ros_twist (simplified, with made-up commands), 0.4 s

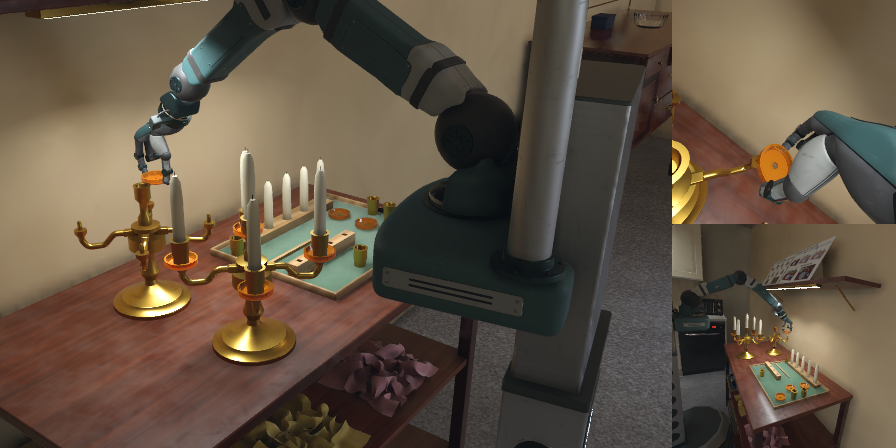R 759 -146 994, 0 0 -100, 97 -22 0, 35, tips 15 12 125, 15 77 125, 7 45 63. Base. Camera -178 981 1503, 38 -83 -40, -90 -43 2

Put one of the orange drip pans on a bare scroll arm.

twist: {linear: {x: 0.085, y: 0.272, z: 0.024}, angular: {x: -0.01, y: -0.01, z: 0.39}}
gripper: {position: 0.019}
thumb: {thumb_x: 0.000, thumb_y: 0.000, thumb_z: 0.000}
index: {index_x: 0.000, index_y: 0.000, index_z: 0.000}
middle: {middle_x: 0.000, middle_y: 0.000, middle_z: 0.000}
cmd_vel: {linear: {x: 0.000, y: 0.000}, angular: {z: 0.000}}
